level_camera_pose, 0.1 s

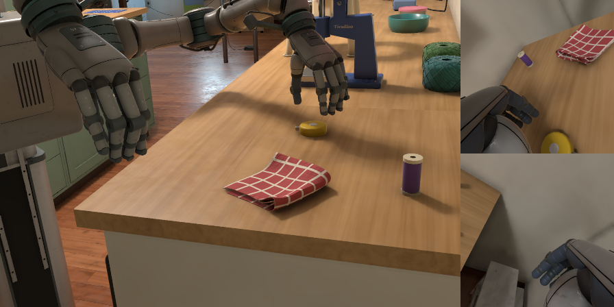R -140 201 558, 0 100 0, 76 0 -65, 46, tips 15 17 122, 21 78 123, 4 78 123, -13 78 120, -27 80 107. L 135 293 955, -1 100 0, -47 0 88, 76, tips 15 -2 123, 21 -93 122, 4 -93 123, -13 -94 119, -28 -93 103. Camera 354, -2 37 93, 100 6 0
R465550389500600500576500435046t500500500i500500500m500500500r500500500l500500500 L534573489499600500453500588076t500500500i500500500m500500500r500500500l500500500

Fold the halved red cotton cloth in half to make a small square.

Ri500501500r500501500 L531573484503600500456501590051t500489499i500520501m500512500r500512500l500510503
